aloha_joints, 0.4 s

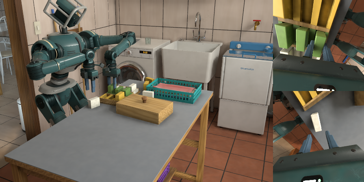R joints 86 53 -80 124 -88 98 -6, 371 -195 122, 0 -1 -100, 97 -24 0, 44. L joints 98 21 -102 110 -87 78 1, 376 25 71, 0 -1 -100, -100 -6 0, 27. Torso joints 347. Base. Camera 1373 -1424 693, -46 82 -35, 87 48 -1
[1.703, 0.359, -1.782, 1.915, -1.511, 1.369, 0.026, 0.25, 1.503, 0.934, -1.391, 2.157, -1.540, 1.704, -0.105, 0.40, 0.347, 0.000, 0.000, 0.000]

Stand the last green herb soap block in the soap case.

[1.684, 0.357, -1.797, 1.913, -1.535, 1.354, 0.030, 0.00, 1.503, 0.934, -1.391, 2.157, -1.540, 1.703, -0.105, 0.40, 0.347, 0.000, 0.000, 0.000]
